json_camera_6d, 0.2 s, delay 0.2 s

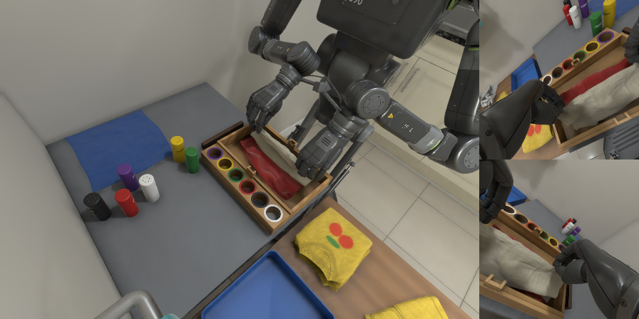R 62 -96 736, -25 71 66, -72 32 -61, 0, tips 16 53 119, 22 58 126, 3 56 125, -13 52 122, -27 53 110. L 178 20 658, 0 52 85, 76 -55 34, 0, tips 16 -53 119, 21 -57 125, 5 -54 124, -13 -51 122, -27 -53 109. Base. Camera 608, 8 -62 -78
{"right": {"position": [0.062, -0.096, 0.736], "rotation": [0.647, 0.632, -0.428, -0.720, 0.321, -0.615], "gripper": 0.000, "thumb": [0.016, 0.053, 0.119], "index": [0.022, 0.058, 0.126], "middle": [0.003, 0.056, 0.125], "ring": [-0.013, 0.052, 0.122], "little": [-0.027, 0.053, 0.110]}, "left": {"position": [0.178, 0.020, 0.658], "rotation": [-0.646, -0.650, 0.399, 0.763, -0.549, 0.341], "gripper": 0.000, "thumb": [0.016, -0.053, 0.119], "index": [0.021, -0.057, 0.125], "middle": [0.005, -0.054, 0.124], "ring": [-0.013, -0.051, 0.122], "little": [-0.027, -0.053, 0.109]}, "base": [0.000, 0.000, 0.000]}

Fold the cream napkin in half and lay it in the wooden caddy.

{"right": {"position": [0.046, -0.073, 0.744], "rotation": [0.647, 0.627, -0.434, -0.719, 0.313, -0.620], "gripper": 0.000, "thumb": [0.019, 0.070, 0.109], "index": [0.020, 0.039, 0.118], "middle": [0.004, 0.048, 0.121], "ring": [-0.013, 0.052, 0.122], "little": [-0.027, 0.053, 0.110]}, "left": {"position": [0.161, 0.042, 0.666], "rotation": [-0.646, -0.651, 0.397, 0.763, -0.545, 0.348], "gripper": 0.000, "thumb": [0.019, -0.069, 0.109], "index": [0.020, -0.039, 0.117], "middle": [0.004, -0.049, 0.120], "ring": [-0.013, -0.051, 0.122], "little": [-0.027, -0.053, 0.109]}, "base": [0.000, 0.000, 0.000]}
